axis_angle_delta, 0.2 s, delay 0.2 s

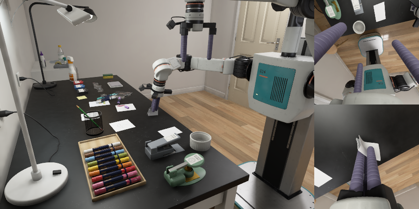R 613 -337 46, 8 -22 -97, 32 -92 24, 9. L 592 -39 373, 0 0 -100, 0 -100 0, 116. Camera 1068 628 488, -41 -84 -36, -90 44 0

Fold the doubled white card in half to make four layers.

right position: -0.4 1.0 0.0; rotation: -0.95 -0.31 0.00 16.9; gripper: 0.5
left position: 0.0 0.0 0.0
